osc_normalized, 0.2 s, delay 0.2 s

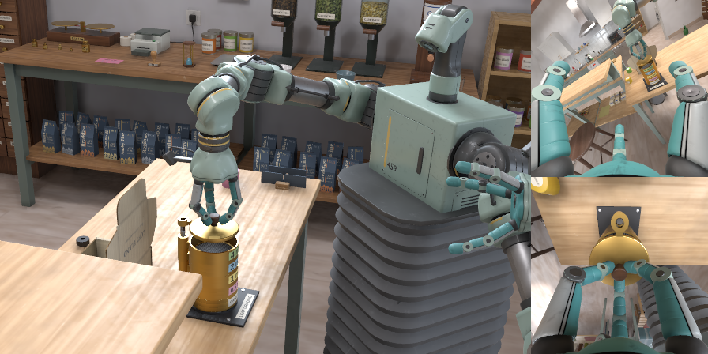R 567 -3 207, -1 -1 -100, -94 -35 1, 17, tips 0 -16 146, 14 8 147, -15 9 146. L 269 339 344, 80 -60 -7, -60 -80 -4, 142, tips 0 82 147, 71 -41 147, -71 -41 147. Base. Camera 1004 1058 801, -42 -81 -40, -90 44 4

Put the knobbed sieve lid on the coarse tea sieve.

[0.001, -0.002, -0.032, 0.000, 0.000, 0.000, 0.97, 0.000, 0.000, 0.000, 0.000, 0.000, 0.000, 0.000, 0.000, 0.000, 0.000, 0.000, 0.000, 0.000, 0.000, 0.000, -1.00, 0.000, 0.000, 0.000, 0.000, 0.000, 0.000, 0.000, 0.000, 0.000, 0.000, 0.000, 0.000]
